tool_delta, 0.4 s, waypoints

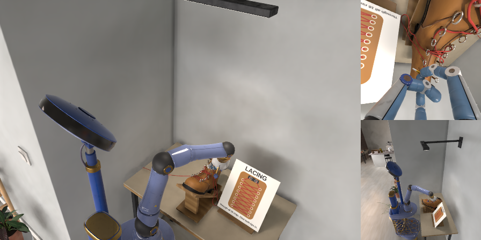R 222 1121 1153, -6 90 44, -64 -37 67, 13, tips 0 26 98, 8 3 133, -8 3 133. Base. Camera 2174, 1 57 82, 100 -2 0

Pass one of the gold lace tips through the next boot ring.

R510521494528488550487t500500500i496500498m505499496 B500500500
